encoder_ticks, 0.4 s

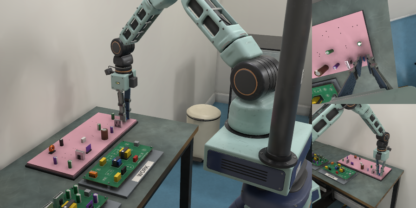R joints 15 46 4 91 -4 43 -17, 567 -115 27, 1 0 -100, 15 -99 0, 19. Torso joints 354. Base. Camera -236 931 630, 49 -78 -39, -85 -53 0
2221,2573,2098,3081,1997,2535,1850,19,354,0,0,2048

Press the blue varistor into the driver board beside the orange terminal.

2221,2575,2097,3081,1997,2532,1850,0,354,0,0,2048
